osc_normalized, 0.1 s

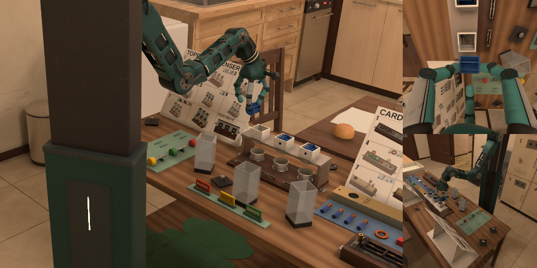R 491 -299 220, 1 -1 -100, -53 85 -1, 49, tips 0 -30 153, 25 15 153, -33 19 152. Base. Camera -1170 -494 883, 88 19 -43, 24 -97 6

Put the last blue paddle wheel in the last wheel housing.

[-0.015, -0.049, -0.060, 0.000, 0.000, 0.000, 0.54, 0.000, 0.000, 0.000, 0.000, 0.000, 0.000, 0.000, 0.000, 0.000, 0.000, 0.000, 0.000]
